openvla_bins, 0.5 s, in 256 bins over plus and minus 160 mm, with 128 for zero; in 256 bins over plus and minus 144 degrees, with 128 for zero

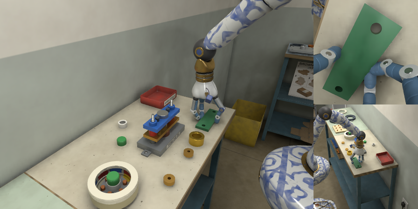R 178 49 804, 9 90 42, -84 -16 52, 31, tips 0 -46 146, 6 11 140, -6 11 140. Base. Camera 431, 0 -88 -47

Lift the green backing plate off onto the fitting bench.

128 126 127 128 128 128 188 128 86 141 188 162 150 68 161 151 128 128 128
